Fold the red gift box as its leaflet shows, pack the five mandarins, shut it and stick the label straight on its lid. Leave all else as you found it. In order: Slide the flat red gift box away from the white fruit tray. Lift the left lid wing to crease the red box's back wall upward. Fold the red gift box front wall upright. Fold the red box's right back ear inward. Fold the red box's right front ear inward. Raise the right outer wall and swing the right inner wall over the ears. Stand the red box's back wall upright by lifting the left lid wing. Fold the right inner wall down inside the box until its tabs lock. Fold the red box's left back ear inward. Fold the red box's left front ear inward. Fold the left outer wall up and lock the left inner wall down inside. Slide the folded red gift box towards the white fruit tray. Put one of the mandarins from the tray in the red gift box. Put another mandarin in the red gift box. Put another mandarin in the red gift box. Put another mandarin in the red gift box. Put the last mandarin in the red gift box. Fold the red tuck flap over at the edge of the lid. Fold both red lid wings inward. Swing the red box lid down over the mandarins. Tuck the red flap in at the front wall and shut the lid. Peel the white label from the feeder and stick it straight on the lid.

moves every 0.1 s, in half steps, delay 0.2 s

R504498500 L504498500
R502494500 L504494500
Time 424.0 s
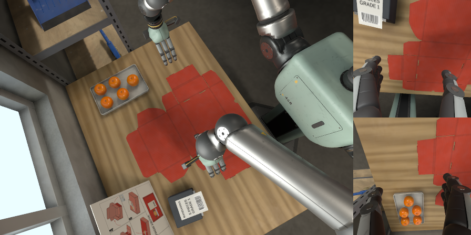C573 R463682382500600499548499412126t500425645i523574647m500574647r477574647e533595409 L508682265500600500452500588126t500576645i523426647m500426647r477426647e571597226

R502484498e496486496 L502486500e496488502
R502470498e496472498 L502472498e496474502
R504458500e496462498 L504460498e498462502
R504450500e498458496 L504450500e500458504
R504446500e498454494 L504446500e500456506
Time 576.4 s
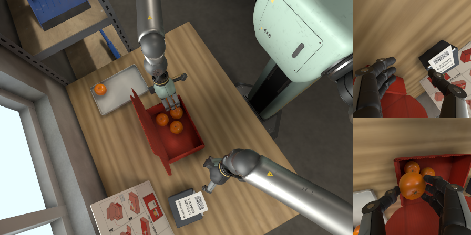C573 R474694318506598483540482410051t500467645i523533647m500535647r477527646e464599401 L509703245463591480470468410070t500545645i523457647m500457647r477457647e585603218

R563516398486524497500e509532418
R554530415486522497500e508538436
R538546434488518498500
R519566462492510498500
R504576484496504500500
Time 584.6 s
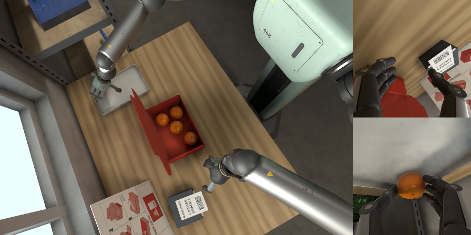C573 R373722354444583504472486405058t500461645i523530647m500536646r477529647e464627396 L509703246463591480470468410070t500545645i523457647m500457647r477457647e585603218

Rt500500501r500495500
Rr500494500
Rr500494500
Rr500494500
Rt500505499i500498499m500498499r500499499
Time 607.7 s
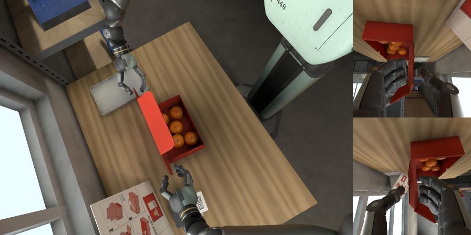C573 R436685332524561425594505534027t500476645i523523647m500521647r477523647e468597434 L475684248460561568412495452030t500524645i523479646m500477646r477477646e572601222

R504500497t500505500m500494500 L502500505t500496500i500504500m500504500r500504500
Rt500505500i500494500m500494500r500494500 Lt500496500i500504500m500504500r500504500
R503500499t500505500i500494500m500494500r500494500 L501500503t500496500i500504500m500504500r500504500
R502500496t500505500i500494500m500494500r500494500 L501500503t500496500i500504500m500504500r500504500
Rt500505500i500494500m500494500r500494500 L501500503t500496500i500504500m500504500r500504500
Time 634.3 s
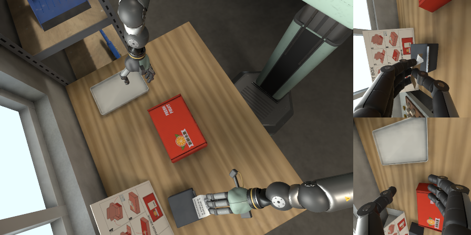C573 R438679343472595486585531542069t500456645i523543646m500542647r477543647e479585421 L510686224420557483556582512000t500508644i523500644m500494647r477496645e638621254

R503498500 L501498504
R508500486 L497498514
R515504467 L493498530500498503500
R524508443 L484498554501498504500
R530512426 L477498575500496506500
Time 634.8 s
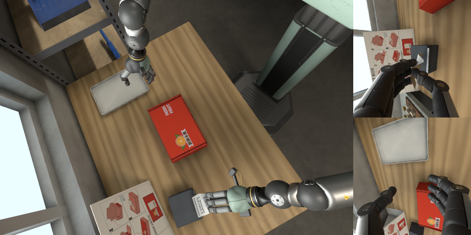C573 R439679340472595486585531542069t500456645i523543646m500542647r477543647e479585417 L509686227419557483555582512000t500508644i523500644m500495647r477496645e638621254

R533514420 L471496594499496507500e483520512
R530512429 L468498602500496508500e478522515
R522508452 L467496607500496508500e472528517
R514504474 L468496611499494507500e468534522
L467496610499494507500e462534525
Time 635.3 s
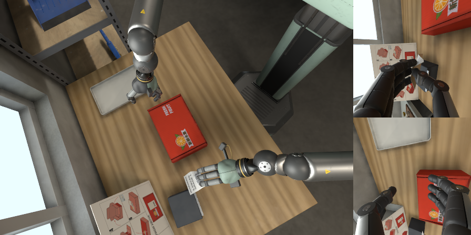C573 R446683321473595486585531542069t500456645i523543646m500542647r477543647e481588399 L501686251417552480549586515000t500508644i523500644m500495647r477496645e635627257

R503498500500498500500 L465496611500496508500e455534529
L467496607500496508500e451534533
L467496607500496508500e447534538
L468498608500496508500e443532542
L468496605499494507500e440530548
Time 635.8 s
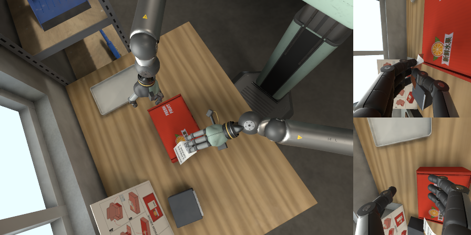C573 R447683320473595486585531543069t500456645i523543646m500542647r477543647e482588398 L491685281414546476543589517000t500508644i523500644m500495647r477496645e624636265

R504498499 L471500597499494507500e440526551
R507502490 L473510588500496506500e444524549
R515506476 L481520565500498506500m500509496e457520542
R523512459 L489530543e470518537
R532516444 L496538518e484516529
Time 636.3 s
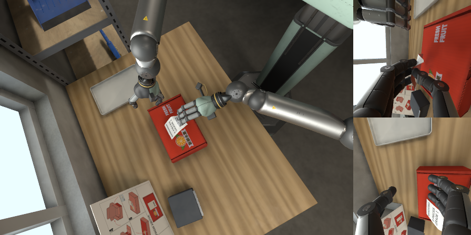C573 R448684317473595486585531543069t500456645i523543646m500542647r477543647e483589395 L483687305413541473537591519000t500508644i523500644m500495647r477496645e609643278

R536518437 L501542504e490514521
R530514446 L504538501
R523512461 L504530501
R514506480 L503522503
R507500493 L501512501
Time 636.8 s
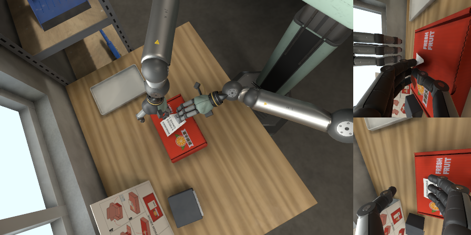C573 R455689303473595486585530543069t500456645i523543646m500542647r477543647e488593381 L483698308413541473537591519000t500508644i523500644m500495647r477496645e607647284

L501504501
hold
hold
L503498500
hold
hold
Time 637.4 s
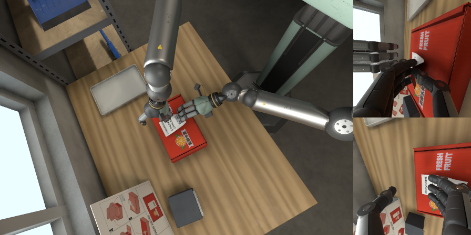C573 R456689302473595486585531543069t500456645i523543646m500542647r477543647e489593380 L482700308413541473537591519000t500508644i523500644m500495647r477496645e607647284

L503498500
L504498499
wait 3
R503504494 L500496500t500498500m500505498
R504512487 L500494500t500501500m500501500
R507520479 L500494500i500499500m500499500r500499500
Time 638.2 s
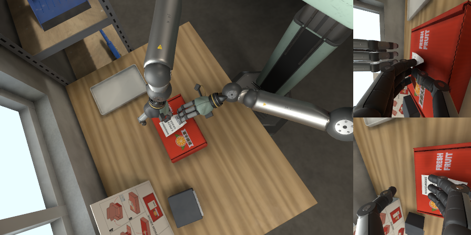C573 R456689302473595486585531543069t500456645i523543646m500542647r477543647e489593379 L483700308413541473537591519000t500508644i523500644m500495647r477496645e607647284

R508526474 L501494499
R508530472 L501494499t500501500i500498500m500499500r500498500
R508532474 L501494499t500502500i500498500m500498500r500498500
R508532483 Lt500506500i500494501m500495500r500494501
R510534493499502501500 L501496501t500512500i500487501m500489499r500490501
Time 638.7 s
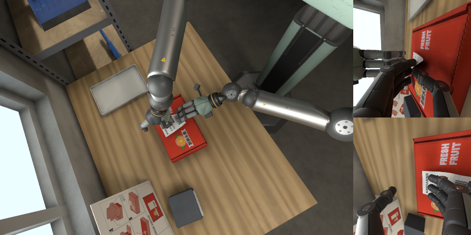C573 R457697295473595486585530543069t500456645i523543646m500542647r477543647e495599370 L482699307413541473537591519000t500510644i523499644m500493648r477495645e607647284

R508532500 Lt500515500i500484502m500488499r500488501
R507526504 Lt500515500m500491499r500491501
R504520504 Lt500512500i500492501
R503518503m500501500
R503520503 L500500500
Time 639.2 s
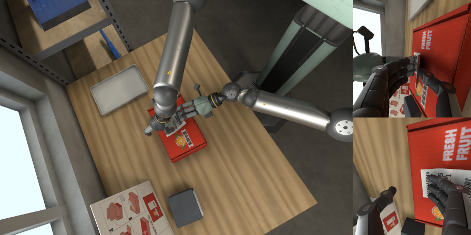C573 R458705293473595486585531542068t500456645i523542646m500542646r477542646e498604368 L482698307413541473537591519025t500524644i523484646m500482646r477483646e607647284

Ri500502501m500503501 Lt500501500r500499500
Rm500504501r500503501 Lt500498500
Ri500503501 Lt500497501
Ri500504501m500505501r500504501 Lt500495501
R501518501m500506501r500505501 Lt500495501
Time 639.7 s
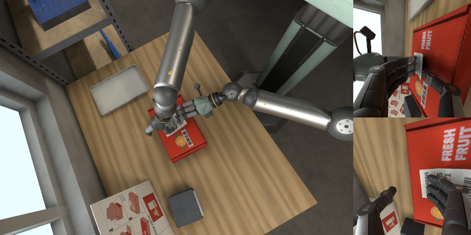C573 R458705293474596486586530542066t500456645i523541646m500540646r477541646e499605367 L482698307413540473536591519031t500529644i523482646m500481646r477481646e607647284

Ri500505501 Lt500495500
Rm500507501r500505501 Lt500496500
Ri500505501r500506501 Lt500497500
Ri500506502m500508501r500506502 L497500500
Lt500498500
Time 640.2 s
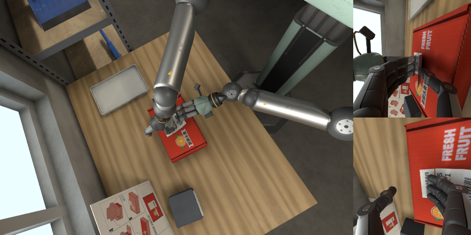C573 R458705293474596486586529542067t500456645i523541646m500541646r477541646e499605367 L482698307413540473536591519025t500523645i523481646m500481646r477481646e607647284

Rm500508501r500506501 Lt500499500
Ri500506501r500506501
hold
Rr500506501
Lt500501500
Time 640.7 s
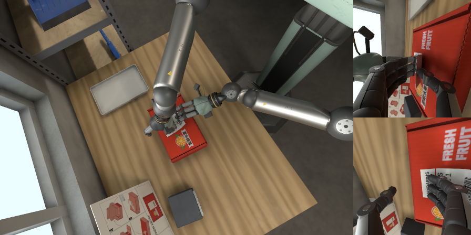C573 R458705293474596486586530542069t500456645i523542647m500542647r477542647e499605367 L482698307413540473536591519023t500521645i523481646m500481646r477481646e607647284

R503522503m500508500
R503524503r500507500 L501498501
L504500501t500501500
Ri500506500 L506500503
L506500503
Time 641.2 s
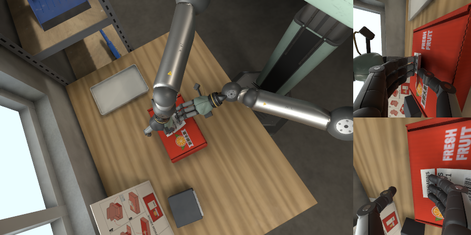C573 R458705293474596486586530542069t500456645i523543647m500543647r477543647e499605367 L482698307413540473536591519024t500522645i523481646m500481646r477481646e607647284

L506500503
Rr500506501 L506498503
Ri500505501 L506498503
L506498503t500498499
L507498504
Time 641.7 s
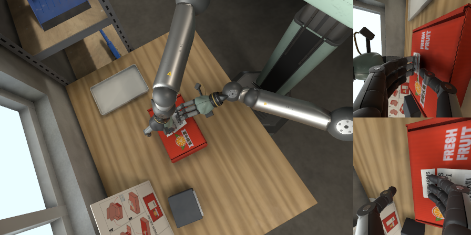C573 R458705293474596486586529542070t500456645i523543646m500544646r477543646e499605367 L483699308413540473536591519026t500525646i523481646m500481646r477481646e607647284

Rm500506501 L507498504t500497498
L507498504t500496498
L507498504500500500500
L510498504t500497499
Lt500499500
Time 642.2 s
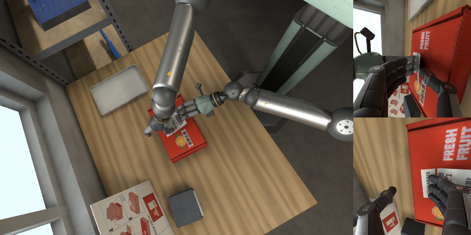C573 R458705293474596486586529542070t500456645i523543646m500543646r477543647e499605367 L484698309413540473536591519024t500523645i523481646m500481646r477481646e608648284

R506524503r500506501 L503500500t500499500
L503500500
L504500501
hold
L503500500
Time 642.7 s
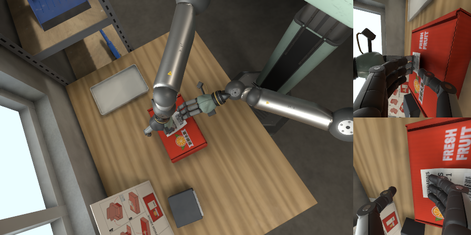C573 R458705293474596486586529542069t500456645i523543647m500543647r477543647e499605367 L486698309413540473536591519023t500522644i523481646m500481646r477481646e609648283

L503500500
Le496496499
hold
hold
hold
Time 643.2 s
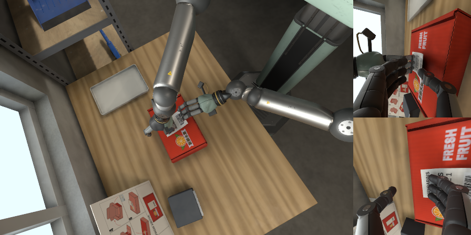C573 R458705293474596486586529542069t500456645i523543647m500543647r477543647e499605367 L486698309413540473536591519023t500521644i523481646m500481646r477481646e608647283

hold
hold
R504524504
R504524504499502504500
R503524506499506504500
R503524506500508503500
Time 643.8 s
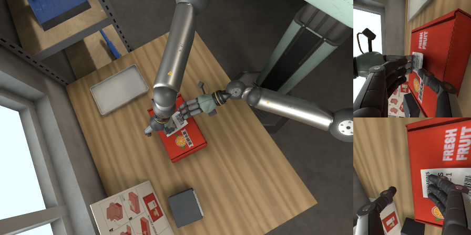C573 R458705293474596486586530542069t500456645i523543647m500543647r477543647e499605367 L486698309413540473536591519023t500521644i523481646m500481646r477481646e608647283

R503524506501508504500i500506501 L500500500
R504524507500508506500
R504524507499508504500
R503524508499506504500i500507500
R503524506500506506500
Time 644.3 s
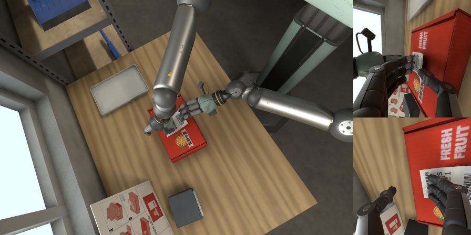C573 R458705294473596488589529536069t500456645i523542647m500543647r477544647e500605366 L486698309413540473536591519023t500521644i523481646m500481646r477481646e608647283

R503524506i500508500
Ri500508500
Rr500504501
hold
Ri500508500
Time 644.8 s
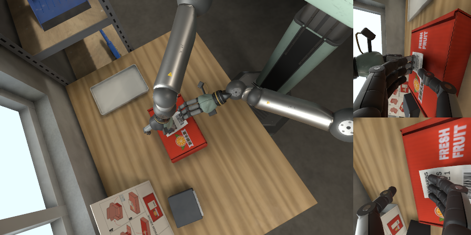C573 R458705294473596489589529534069t500456645i523542647m500543647r477544646e500605366 L486698309413540473536591519023t500521644i523481646m500481646r477481646e608647283

Rr500503501
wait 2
L511498503
L524494507
R504524504501498504500r500502501 L538488509
R504522504501496504500i500508499 L551480510t500502500i500496500m500497500r500497500
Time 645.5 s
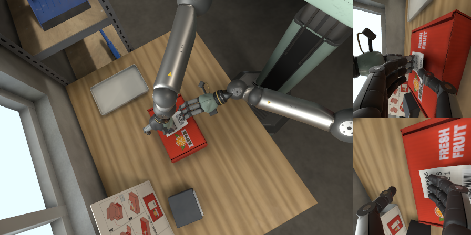C573 R458705294473596489589529534069t500456645i523543647m500543647r477544646e500605366 L489698310413540473536591519023t500521644i523481646m500481646r477481646e610647282

R509516506500490506500m500507500 L562472502t500506500i500493500m500494500r500493500e532488467
R514512505500486506500 L569466489t500509500i500490500m500491500r500490500e539480457
R524510509499488504500 L571458463t500511500i500489500m500489500r500488500e556470448
R537510516500490503500 L573452442t500512500i500488500m500488500r500488500e571462441
R544510520i500505501m500508500 L570454434t500511500i500489500m500489500r500490500e577458443
